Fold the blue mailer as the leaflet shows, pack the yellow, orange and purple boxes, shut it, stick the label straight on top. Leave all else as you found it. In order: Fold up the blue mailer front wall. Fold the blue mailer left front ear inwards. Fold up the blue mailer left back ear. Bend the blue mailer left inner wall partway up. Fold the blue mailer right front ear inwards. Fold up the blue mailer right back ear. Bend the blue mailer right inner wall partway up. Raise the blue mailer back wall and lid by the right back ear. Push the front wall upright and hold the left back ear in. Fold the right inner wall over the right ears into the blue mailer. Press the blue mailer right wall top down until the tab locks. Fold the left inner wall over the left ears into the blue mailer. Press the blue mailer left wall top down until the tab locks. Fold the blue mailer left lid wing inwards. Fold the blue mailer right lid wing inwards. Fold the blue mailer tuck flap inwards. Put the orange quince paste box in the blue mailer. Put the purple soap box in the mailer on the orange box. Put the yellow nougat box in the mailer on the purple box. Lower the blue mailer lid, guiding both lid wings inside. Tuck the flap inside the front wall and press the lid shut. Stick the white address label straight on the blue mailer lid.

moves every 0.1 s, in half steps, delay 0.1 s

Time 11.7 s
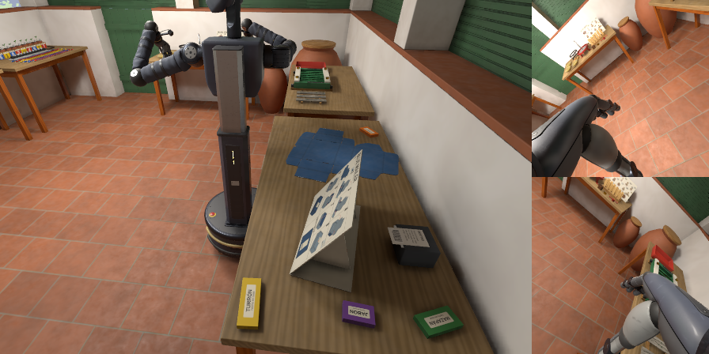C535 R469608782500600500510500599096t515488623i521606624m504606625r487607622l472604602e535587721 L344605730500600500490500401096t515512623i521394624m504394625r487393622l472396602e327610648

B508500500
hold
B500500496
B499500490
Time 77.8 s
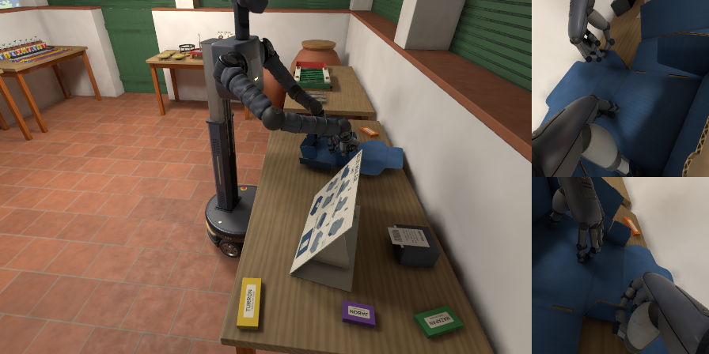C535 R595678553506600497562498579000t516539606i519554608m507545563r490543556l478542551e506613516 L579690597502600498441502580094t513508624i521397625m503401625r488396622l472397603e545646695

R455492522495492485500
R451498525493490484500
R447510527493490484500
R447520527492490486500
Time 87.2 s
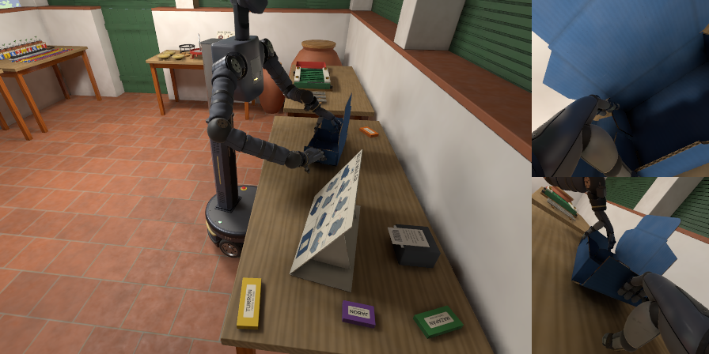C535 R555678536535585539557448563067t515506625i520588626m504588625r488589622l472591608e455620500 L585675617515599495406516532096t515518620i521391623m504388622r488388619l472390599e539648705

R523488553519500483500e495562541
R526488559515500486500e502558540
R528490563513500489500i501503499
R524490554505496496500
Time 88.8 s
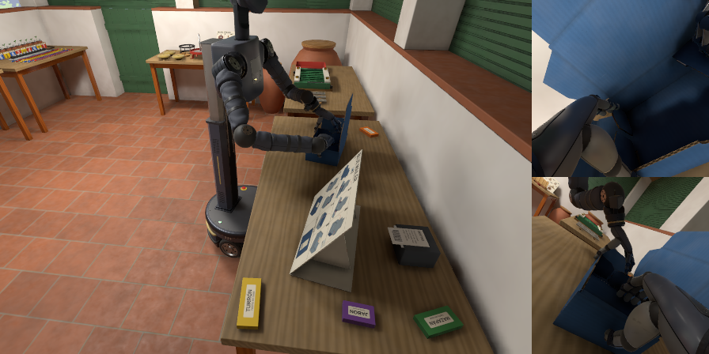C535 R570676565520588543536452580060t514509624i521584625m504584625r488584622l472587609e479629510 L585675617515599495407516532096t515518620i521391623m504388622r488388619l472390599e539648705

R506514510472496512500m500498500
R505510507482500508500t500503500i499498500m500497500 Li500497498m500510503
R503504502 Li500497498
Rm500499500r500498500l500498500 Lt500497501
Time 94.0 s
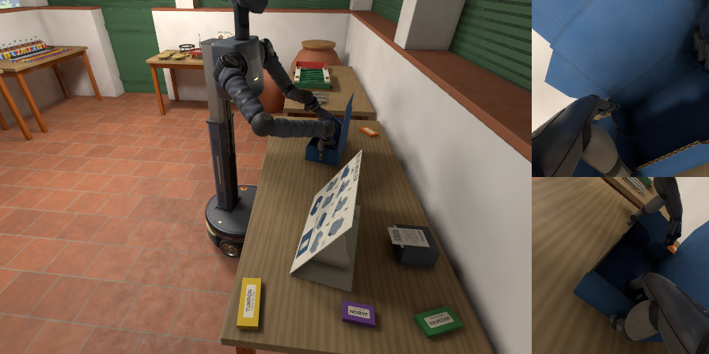C535 R569685563498600498533502594015t516535623i522565625m504565625r487563621l472563609e496617510 L585675617515599495407516532096t515518620i521392623m503388622r488388619l472390599e538648705

R499498490535496488500e468522495
R499498490536498491500
R499498490534498490500t501520492i498483494m500492497r501494498
R499500490534500490500l500498500 Lt501498500
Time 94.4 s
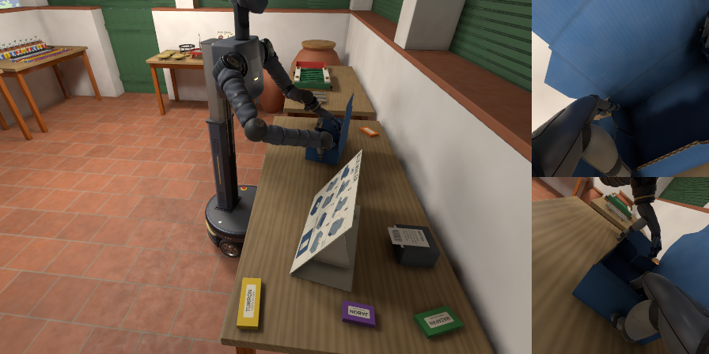C535 R569684562507597524529475592013t516537622i522566626m504565625r487564622l472564609e489622510 L585675617515599495406516532096t515519620i521392623m504388622r488388619l472390599e538648705

R499500490534502490500 Lt501497500m501506502
R499498490531502490500
R501498494520502493500
hold
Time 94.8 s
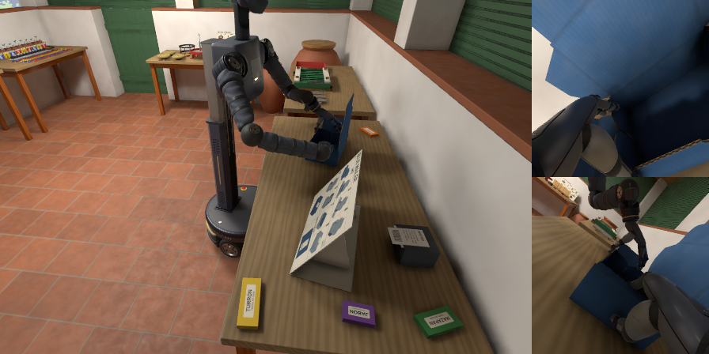C535 R569684561514589544527453584014t515535623i520564625m504563625r488563622l472565610e485629512 L585676617515599495407516532096t516517620i521392623m505387622r488388619l472390599e538648705

R503496499 Li500496498m499508503
L498514503
Rt501523490i501486495m501495497l501497499 Lt499500501m498508503
hold
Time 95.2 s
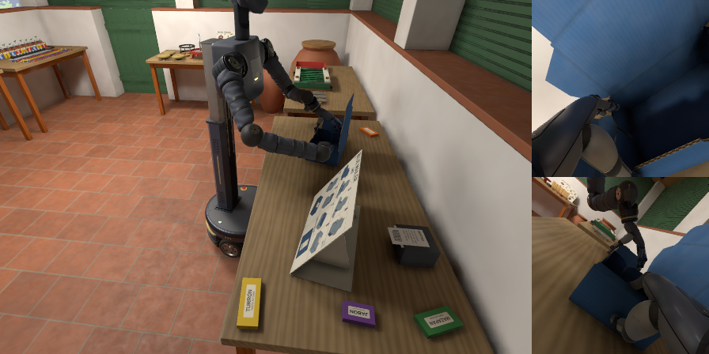C535 R569684561514588545527453584014t515534623i520564625m504563625r488562621l472564610e485630513 L585676617515599495407516532096t516517620i521392623m505387622r488388619l472390599e538648705

Lt499501500
hold
R500498500503500499500 Lm498509502
R499500502489502503500
R497502505477506507500t500522491
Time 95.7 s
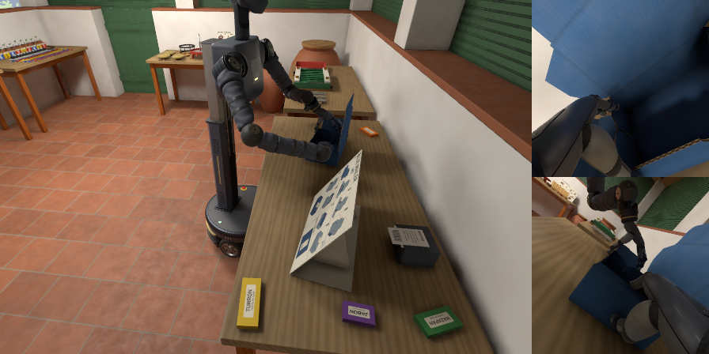C535 R569684561514589544527454584014t516535622i522564625m504563624r488562621l472564609e485630513 L585676616515599495407516532096t515518620i521392623m504387622r488388619l472390599e538648705

R498502508472506509500
R500502507472502509500t500523491i499485495m500493498e516466484
R501502505473500510500
R502502504476500509500
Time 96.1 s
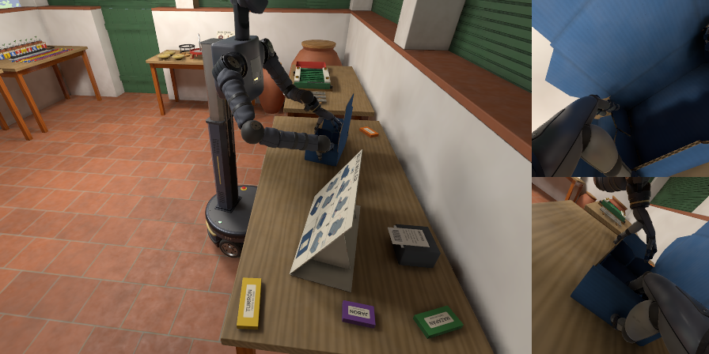C535 R568685562508597525532474591011t515536622i522562624m504562624r488561621l473562609e487623509 L585676616515599495407516532096t515518620i521392623m504387622r488388619l472390599e539648705

R502502504485500505500t500524490 Lm498509503
hold
Rt501525489i499487496m500495499r500499500
hold
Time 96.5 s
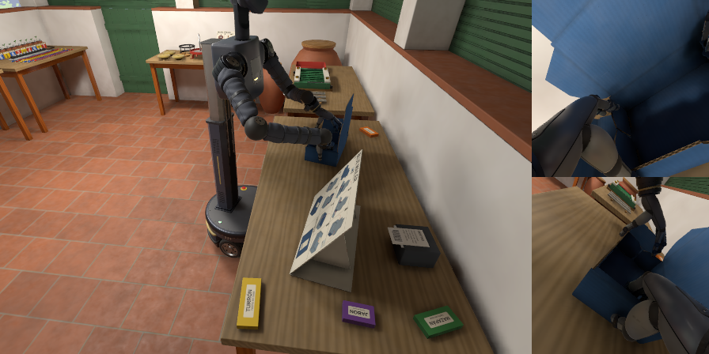C535 R568685562504599513533486593009t515536623i521560624m504560623r488559620l473562609e489620508 L585676616515599495407516532096t515518620i521392623m504387622r488388619l472390599e539648705

hold
Rt501526489i499487496r500498500 Lm499510503
hold
R502500504
Rt501527487i500486495m500494498r500497499
hold
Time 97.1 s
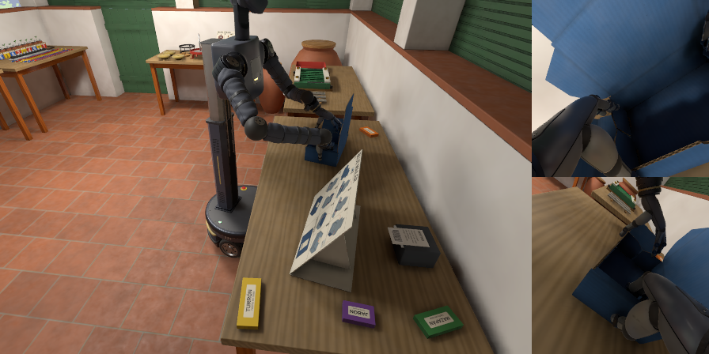C535 R568685562504599514533486593008t515536623i521560625m504559624r488559621l473562609e489620508 L585676616515599495407516532096t515518620i521392623m504387622r488388619l472390599e539648705

Lm498510503
hold
L493496508
L488464509
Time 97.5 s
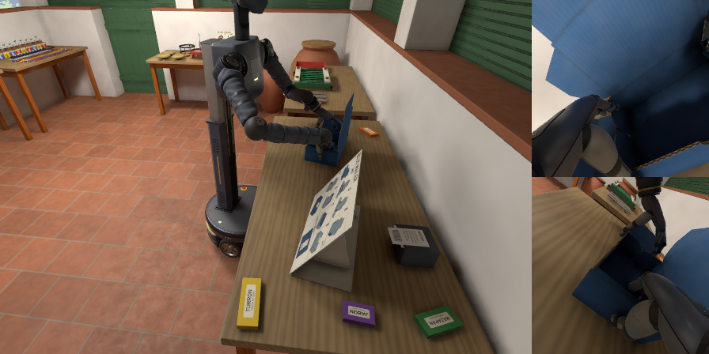C535 R568685562504599514533486593008t515536623i522559625m504559624r488558621l473562609e489620508 L585675616515599495407516532096t515518620i521392623m504387622r488388619l472390599e539648705

L487448502501502505500t500491504i500510502m501509502r500509503l500510506
L488458488501506505500t500488504i500514502m502510500r500513503l500513508
R497500498 L487476479501510505500t500488503i500512501m501512500
L488484477502510504500t500491501i500507499m500512500r500511500
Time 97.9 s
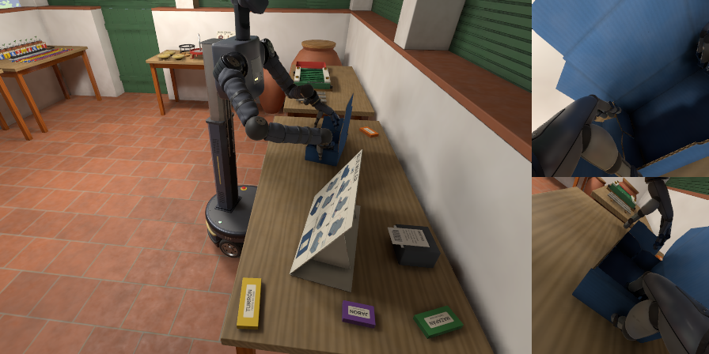C535 R569685562504599514533486593007t514537623i522559624m504559624r488558621l473562609e490620509 L583667616512599496407512534095t515511623i521402627m504401625r488396621l472399604e541647703

L488486477502508504500t500496500i500509499m500512500r500512500l500507503
L485490475501508505500t500493500i500510500m500512500r500512500l500510503e513496478
L485490475501508503500t500487500i500511500m500512500r500512500l500511502e512496479
L482492476501506503500t500487500i500512500m500512500r500512500l500512501e509500477
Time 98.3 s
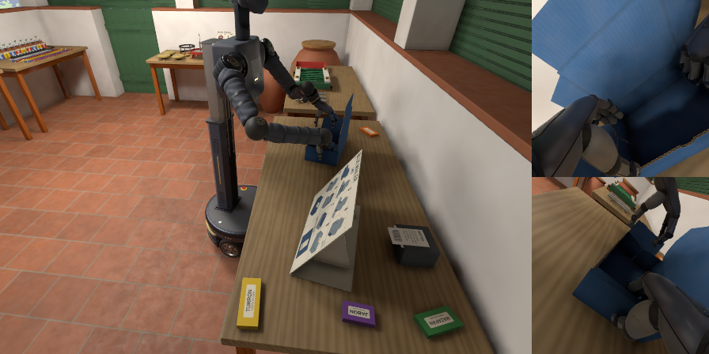C535 R568685562504599514533486593007t514537623i522559624m504559624r488558621l473562609e489620508 L580664611508600497409509541070t515501624i521415625m504417625r488411622l472409609e544646698

L481494477501506503500t500488500i500512500m500512500r500512500l500512500
L484494477501506503500t500488500i500512500m500512500r500512500l500512500
L482494476502506504500t500489500i500513500m500511500r500512500l500511500
L482496476503506502500t500490500i500506500m500505500r500512500l500512500
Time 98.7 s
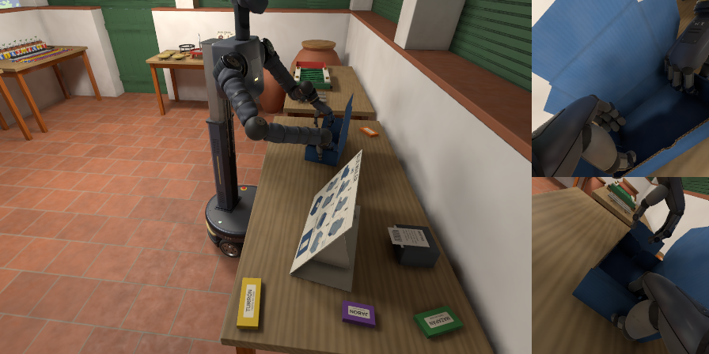C535 R568685562504599514533486593007t514537623i522559624m504559624r488558621l473562609e489620508 L576663606506600497411507545039t515485624i521430626m504433625r488427622l472425609e546646693

L482496476502506501500t500490500i500506500m500504500r500505500l500505500
L481496477501506503500t500489500r500505500l501505500
Rt501527488i499487496m501495499 L481498477501506503500t500499500
L482498476501506503500t501494498i500506498m500503499
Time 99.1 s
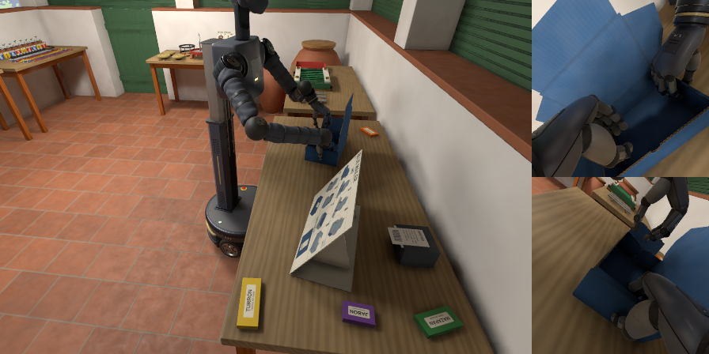C535 R568685562504599514533486593006t514537623i522559624m504559624r488558621l473562609e489620508 L572662600504600499413504549018t515472624i521439626m504440625r488437622l472435609e546647687

L482498476501506503500t500497500i500501500m501500500
L482500476502504501500t500492498i500503499m500501499
L480500474502504501500t501487497i500506498m500503499
L480500474501506503500t500501500i500499500m500499500
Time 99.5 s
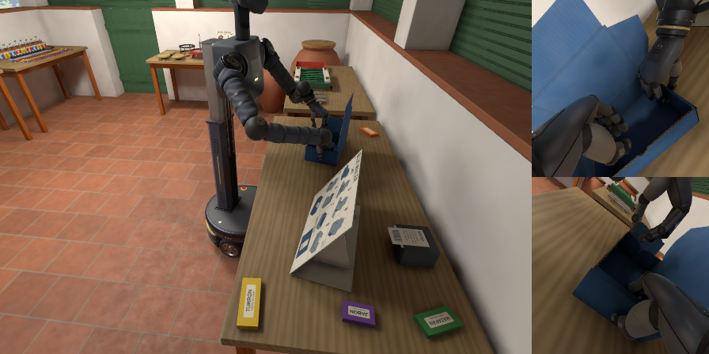C535 R568685562504599514533486593006t515538623i522559625m505559625r488558621l473562609e489620508 L567662595502600500415502553010t515467624i521442625m504441625r488439622l473438610e546647682

L482500476501506503500t500498500i500500499m500501500
L482502476502506501500t499505502i500495501m500497501
L482502476502506501500m500498501
L482504476501506503500
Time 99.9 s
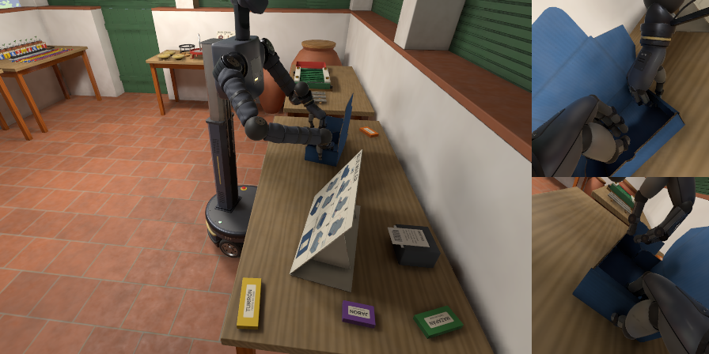C535 R568685562504599514533486593006t515538623i522559625m505559625r488558621l473562609e489620508 L563662589501600501418501557005t516463623i521443624m504442625r488439622l473438610e546648676

L482504476501506503500i500499501
L483504474502506501500
L485504475503504502500
L485506475502506504500e501494478
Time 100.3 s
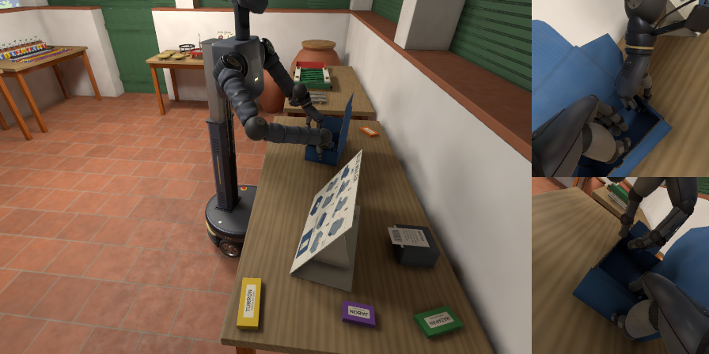C535 R568685562504599514533486593006t515538623i522559625m505559625r488558621l473562609e489620508 L559663584500600502420499560010t515465624i521440626m504440625r488439622l473438610e545648671

L485508475501506503500
Rt501528487i499485495m500493498 L485508475502506501500
L487508474503506502500
L488510472502508504500
